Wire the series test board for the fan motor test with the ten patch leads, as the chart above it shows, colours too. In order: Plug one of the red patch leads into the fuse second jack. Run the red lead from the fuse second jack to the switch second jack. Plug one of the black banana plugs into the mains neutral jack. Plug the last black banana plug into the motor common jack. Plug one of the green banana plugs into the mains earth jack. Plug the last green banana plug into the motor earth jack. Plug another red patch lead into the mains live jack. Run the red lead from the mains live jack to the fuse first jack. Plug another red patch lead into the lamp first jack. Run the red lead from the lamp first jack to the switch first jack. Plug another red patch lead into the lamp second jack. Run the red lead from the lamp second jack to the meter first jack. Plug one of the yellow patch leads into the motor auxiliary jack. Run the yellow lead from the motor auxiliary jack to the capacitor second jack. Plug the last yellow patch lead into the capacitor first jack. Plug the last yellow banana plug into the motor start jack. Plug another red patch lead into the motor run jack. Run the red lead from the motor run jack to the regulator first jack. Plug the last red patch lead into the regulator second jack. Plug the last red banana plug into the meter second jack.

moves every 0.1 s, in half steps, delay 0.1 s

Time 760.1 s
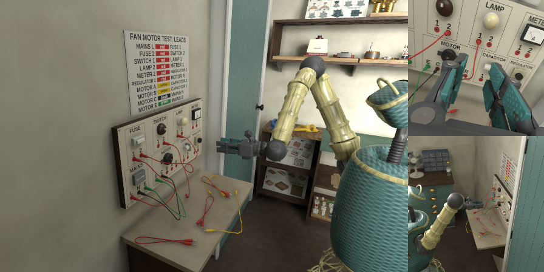C520 R525605499412514544545503589035e630522550

R504570496486498471500e477524528
R501536496494498483500
R501512499
R500502500499500499500
R500500500
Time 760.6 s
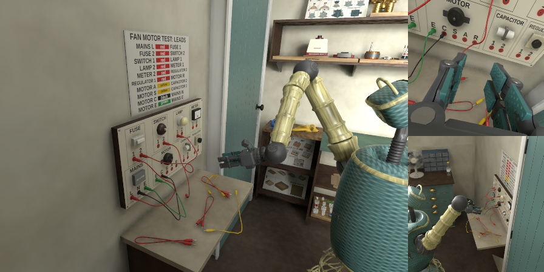C520 R527620498417537541545502589040e626526555

R496502499500502500503
R480514486500514500500
R459526470500528500504
R441540455500540500500e403524381
R431548448501546501503e388544368
